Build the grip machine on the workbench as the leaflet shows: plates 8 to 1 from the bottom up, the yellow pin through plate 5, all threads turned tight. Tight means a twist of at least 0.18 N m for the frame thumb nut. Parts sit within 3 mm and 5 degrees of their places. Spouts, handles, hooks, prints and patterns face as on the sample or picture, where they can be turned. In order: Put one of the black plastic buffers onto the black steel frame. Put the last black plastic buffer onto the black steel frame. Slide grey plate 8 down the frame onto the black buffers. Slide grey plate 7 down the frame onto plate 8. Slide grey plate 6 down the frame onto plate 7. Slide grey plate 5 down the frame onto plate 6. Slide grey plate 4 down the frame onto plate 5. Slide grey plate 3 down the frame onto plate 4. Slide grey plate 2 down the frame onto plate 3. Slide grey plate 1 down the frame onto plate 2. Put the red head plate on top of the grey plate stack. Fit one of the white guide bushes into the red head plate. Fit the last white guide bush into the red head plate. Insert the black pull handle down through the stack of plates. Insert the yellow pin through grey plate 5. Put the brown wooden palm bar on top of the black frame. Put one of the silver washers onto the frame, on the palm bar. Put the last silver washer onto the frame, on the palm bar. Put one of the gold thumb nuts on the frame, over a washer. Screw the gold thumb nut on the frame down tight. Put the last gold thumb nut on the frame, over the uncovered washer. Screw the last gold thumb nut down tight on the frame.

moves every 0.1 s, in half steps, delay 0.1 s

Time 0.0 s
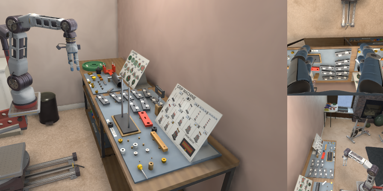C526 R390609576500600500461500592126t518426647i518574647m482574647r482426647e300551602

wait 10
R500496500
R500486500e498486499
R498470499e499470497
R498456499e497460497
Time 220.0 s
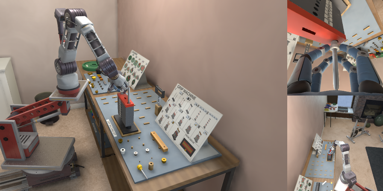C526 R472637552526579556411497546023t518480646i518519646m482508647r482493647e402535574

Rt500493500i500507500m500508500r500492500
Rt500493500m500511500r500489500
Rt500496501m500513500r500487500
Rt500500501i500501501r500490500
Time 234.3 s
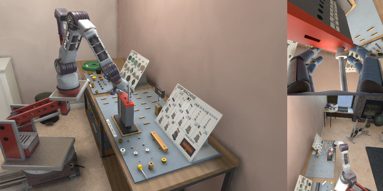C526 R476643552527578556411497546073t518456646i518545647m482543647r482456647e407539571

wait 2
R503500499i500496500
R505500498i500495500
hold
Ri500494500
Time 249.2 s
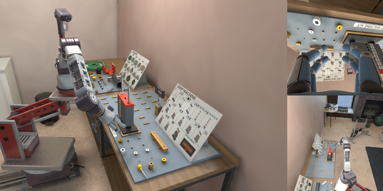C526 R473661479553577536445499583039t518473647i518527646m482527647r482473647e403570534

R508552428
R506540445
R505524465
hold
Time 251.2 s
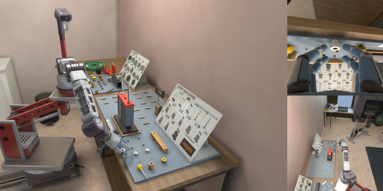C526 R482686468554576535445500584039t518473647i518527646m482527647r482473647e409601523

hold
Rt500505500i500496500m500495500r500505500
Rt500505500i500496500m500495500r500505500
Rt500505500i500496500m500495500r500505500
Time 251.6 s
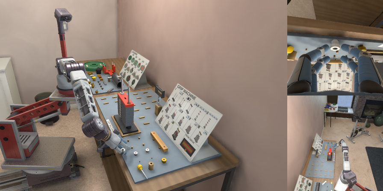C526 R482686468554576535445500584030t518478646i518524646m482523646r482478647e409601523

Rt500505500i500496500m500495500r500505500
Rt500505500i500496500m500495500r500505500
Rt500499500i500501500m500495500r500505500
Rt500499500m500495500r500505500
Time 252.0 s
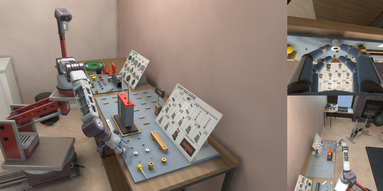C526 R482686468554576535445500584023t518483647i518521647m482516647r482484647e409601523

Rm500495500r500505500
Rm500495500r500505500
Rm500495500r500506500
Rm500495500r500506500
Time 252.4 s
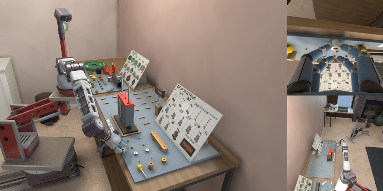C526 R482686468554576535445500584025t518481647i518522647m482511647r482490647e409601523

Rm500495500r500506500
Rt500502499i500498499m500499499r500502499
Rt500509497i500488497m500490495r500510495
Rt500515494i500479493m500481490r500519489
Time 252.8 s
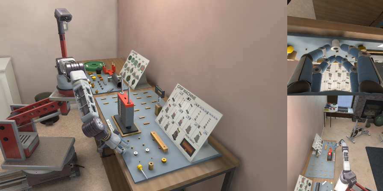C526 R482686468554576535445500584024t518482647i518522646m482508647r482494647e409601523

Rt500518493i500475490m500476487r500524486
Rr500523487
hold
Rt500511496i500483494m500485493r500516492
Rt500507498i500490497m500491496r500510496
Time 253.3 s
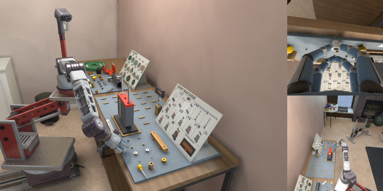C526 R482686468554576535445500584019t518485646i518520646m482506645r482495646e409601523

R500498500
R500482500t500508497r500510495
R499460502
R501432509499496502500
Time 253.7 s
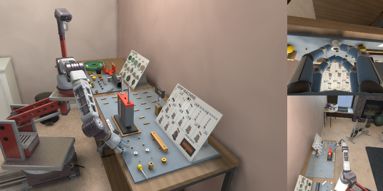C526 R482686468554576535445500584021t518483647i518520646m482506646r482495646e409600524

R502416518499492502500
R503402527499486502500
R503398531500484500500
R504396534500484500500
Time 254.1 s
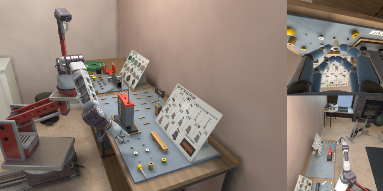C526 R482668471551577538441500581021t518484647i518520646m482506646r482495646e409589527

R502398533499484502500
R504400536499484502500
R504400540499484502500
R505406549502484501500
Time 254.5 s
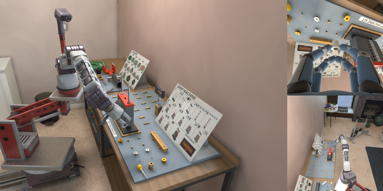C526 R482649478547578542433500574021t518484647i518520646m482506646r482495646e409578533

R506412558502482501500
R507418567502482501500
R507418571501484498500
R505420570503484499500
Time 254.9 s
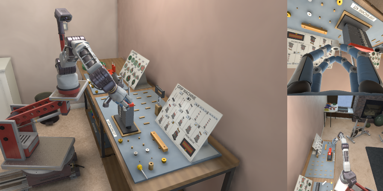C526 R483630489541578547425500566021t518484647i518520646m482506646r482495646e409566540

R507420571503484499500
R507420571502484501500i500488496m500489495r500511495
R504418572503484499500i500489497m500490496r500510495
R506422569503484499500
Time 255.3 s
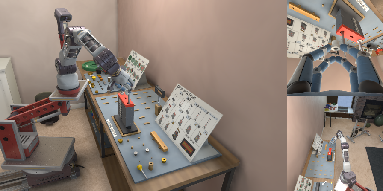C526 R484611506535577553417500556021t518484647i518520646m482506646r482495646e409555550

R505430564503484499500
R505466549502488501500i500489496
R503500531502492501500
R501512513
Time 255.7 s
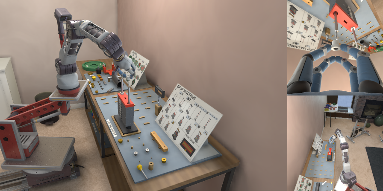C526 R485598519530576557412499547021t518484647i518520647m482506646r482495646e408548557

hold
hold
hold
R502510501
